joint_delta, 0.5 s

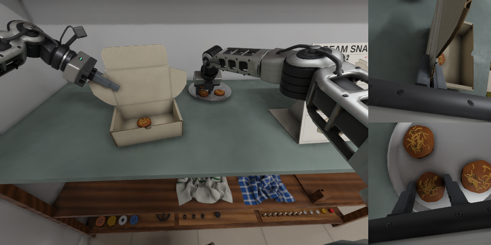R joints 93 23 -108 46 -91 58 -145, 694 -253 19, 44 -7 -90, -15 -99 0, 51. L joints 91 31 -80 56 -52 78 -66, 584 101 148, 1 -74 -67, -100 -1 0, 3. Torso joints 346. Base. Camera 121 -19 366, 72 -17 -67, -23 -97 0

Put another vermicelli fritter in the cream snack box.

R525504507506506527495495 L500500500500501500500497 B500500500
